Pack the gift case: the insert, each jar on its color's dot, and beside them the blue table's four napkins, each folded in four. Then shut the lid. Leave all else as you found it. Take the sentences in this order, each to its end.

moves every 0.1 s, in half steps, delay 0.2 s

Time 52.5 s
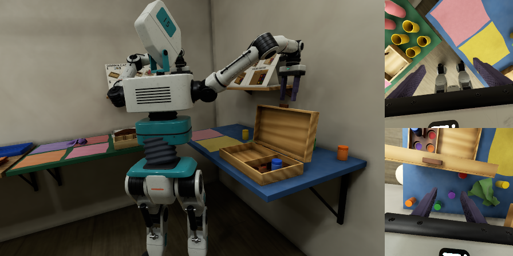C514 R626536515487599496466500594063e578473467 L484522605500600500598500481128e414467581

R500500500
R497498499 L496498497
hold
hold
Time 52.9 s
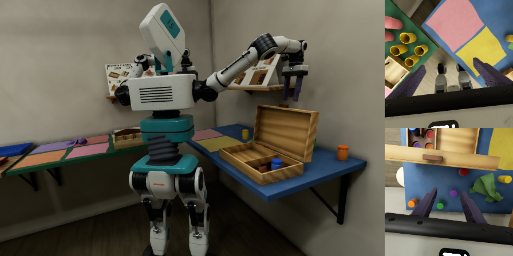C514 R628537514487599496470500595063e579473470 L491522611500600500597500476128e420467591

hold
hold
hold
R497510502499500503500
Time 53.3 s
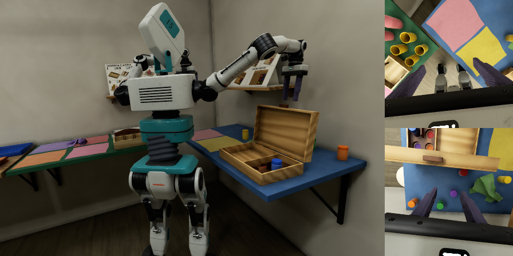C514 R628536514487599496470500595063e579473469 L491521610500600500597500477128e419467591

R495522503498502505500
R492536507497504511500
R489546509496504514500
R487556510495504516500
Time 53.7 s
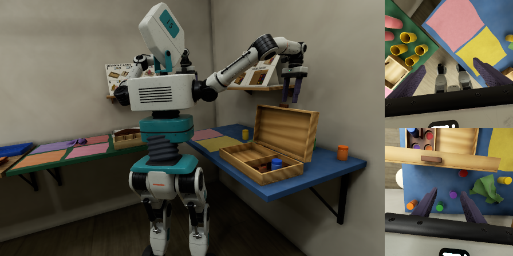C514 R627539515484599495471500596063e579473470 L490521611500600500597500476128e419467591

R485566511495506519500
R484570512496506521500
R484570512496506521500
R482570513496508521500
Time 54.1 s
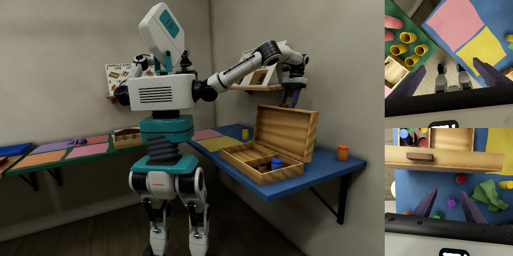C514 R624553517471595493475500597063e585479474 L491521611500600500597500476128e419467591

R481568515495508519500
R479566516495506516500
R479564519496504514500
R476564523498502508500
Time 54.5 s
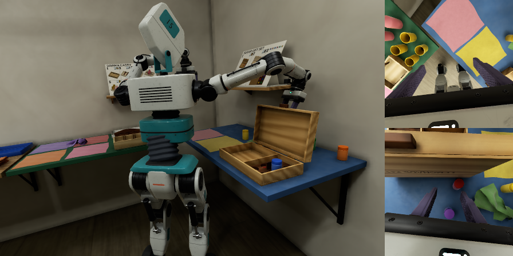C514 R620568520456589491480500598063e592489480 L491521611500600500597500476128e419467591

R474560526
R474552524
R478542522
R482530517
